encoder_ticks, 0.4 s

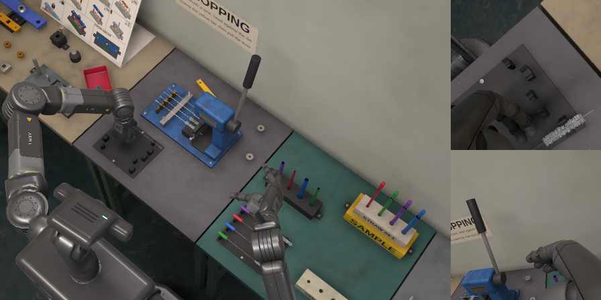R joints 45 50 -21 130 -118 68 -94, 444 -124 387, 17 82 -55, 98 -17 5, 96, tips 15 -12 123, 21 106 124, 4 106 125, -13 107 122, -28 104 102. L joints 91 54 -122 85 -87 58 30, 487 382 36, 60 0 -80, 80 0 60, 15, tips 15 -32 124, 24 -62 125, 6 -62 125, -10 -40 66, -22 -39 60. Torso joints 346. Base. Camera -132 -425 1799, 38 26 -89, 63 -78 5
2560,2612,1812,3528,704,2825,975,96,15,-12,123,21,106,124,4,106,125,-13,107,122,-28,104,102,3079,2666,664,3019,1055,2711,2393,15,15,-32,124,24,-62,125,6,-62,125,-10,-40,66,-22,-39,60,346,0,0,2048

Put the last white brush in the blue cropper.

2560,2612,1812,3529,704,2825,975,96,15,-12,123,21,106,124,4,106,125,-13,107,122,-28,104,102,3060,2649,668,2989,1062,2701,2381,0,15,-40,124,24,-53,125,6,-53,126,-10,-40,65,-22,-39,60,346,0,0,2048
